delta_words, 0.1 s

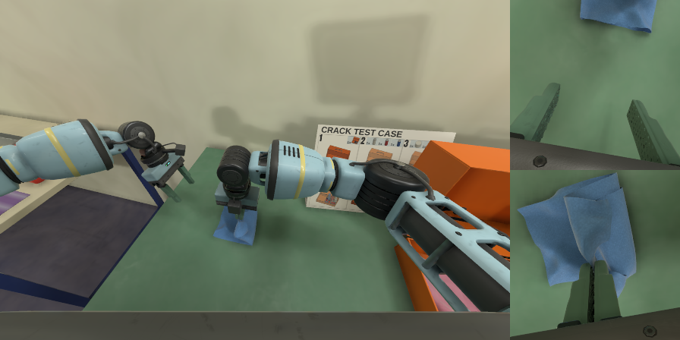R -48 466 282, -2 100 1, 99 2 -17, 2. L -234 435 358, 35 93 -10, -26 -1 -97, 70. Base. Head 0 44. Camera 550, 0 70 72, 100 0 0

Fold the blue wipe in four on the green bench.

R left 12 down 12 away 2 tipaway 0 close 1 E500500
